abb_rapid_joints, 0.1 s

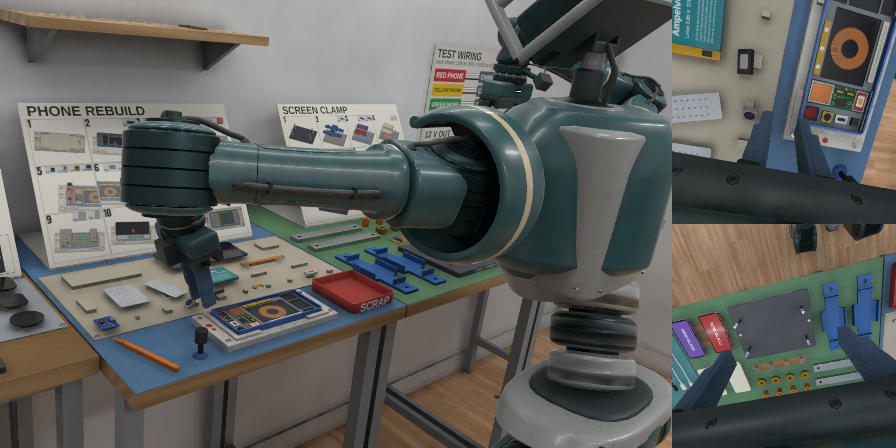R joints 125 68 -91 124 -60 108 -119, 312 -272 271, 0 0 -100, 0 100 0, 110. L joints 104 74 -118 107 -75 69 -63, 402 326 39, -3 -28 -96, -100 1 3, 25. Torso joints 368. Base. Camera -346 793 460, 68 -67 -31, -67 -73 11
T_ROB_R: MoveAbsJ [125.4,68.4,-91.3,124.4,-60.4,108.0,-119.4], vmax, fine, tool0;
T_ROB_R: g_MoveTo 110.0;
T_ROB_L: MoveAbsJ [103.8,73.8,-117.7,106.8,-74.7,68.6,-63.4], vmax, fine, tool0;
T_ROB_L: g_MoveTo 24.8;
Set_torso [368.0];
Set_base [0.0,0.0,0.0];

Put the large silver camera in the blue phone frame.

T_ROB_R: MoveAbsJ [125.4,68.3,-91.3,124.3,-60.4,108.0,-119.3], vmax, fine, tool0;
T_ROB_L: MoveAbsJ [97.9,72.1,-114.8,94.3,-59.7,66.6,-80.2], vmax, fine, tool0;
Set_base [0.0,0.2,0.0];
